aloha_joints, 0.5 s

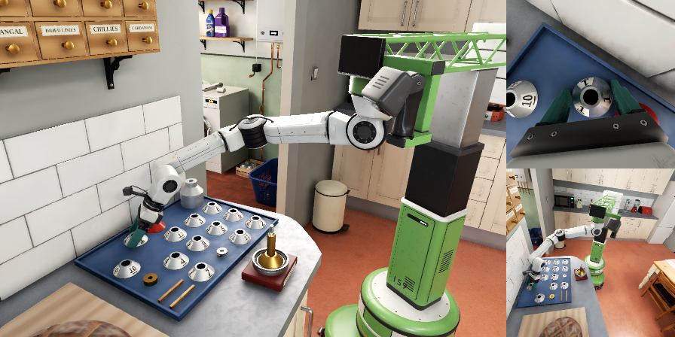R joints 60 82 -108 54 -95 38 15, 969 -339 26, 53 -15 -84, -27 -96 0, 73. Torso joints 503. Base. Camera 1120 692 689, -46 -79 -40, -87 50 1
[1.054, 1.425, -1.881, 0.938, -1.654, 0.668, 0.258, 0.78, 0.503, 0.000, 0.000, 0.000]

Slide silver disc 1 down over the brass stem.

[1.092, 1.514, -1.896, 1.078, -1.689, 0.710, 0.397, 0.71, 0.503, 0.000, 0.000, 0.000]
